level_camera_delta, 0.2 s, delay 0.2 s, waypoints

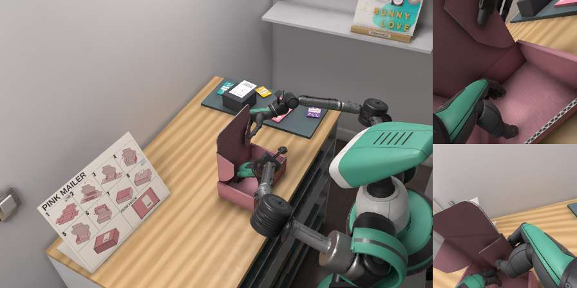R 13 1148 1259, -50 47 -73, -83 0 56, 14, tips 15 22 124, 19 50 126, 4 51 125, -13 51 121, -27 53 109. L 26 1297 1136, 0 100 1, 72 0 -69, 76, tips 15 -1 124, 21 -93 126, 4 -93 124, -12 -93 121, -28 -95 107. Base. Camera 2173, -6 69 72, 100 8 0

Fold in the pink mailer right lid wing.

R507502509500500500554t501476498i501531498m500530499r500526501l499529500 L502519498499500498499t500499501i500501500m501500501r500500500l500500500 B500500500
